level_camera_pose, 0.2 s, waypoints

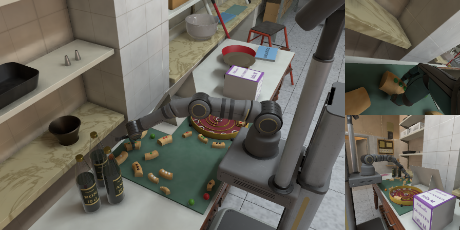R -196 1015 1088, -1 100 0, -12 -1 99, 22, tips 13 15 104, 13 62 105, 5 37 61. Base. Camera 1045, 0 61 79, 100 0 0
R451754522499600500488499599022t500500500i500500500m500500500 B500500500

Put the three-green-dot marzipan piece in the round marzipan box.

R451754522499600501488499599005t501515497i501487497m500500497
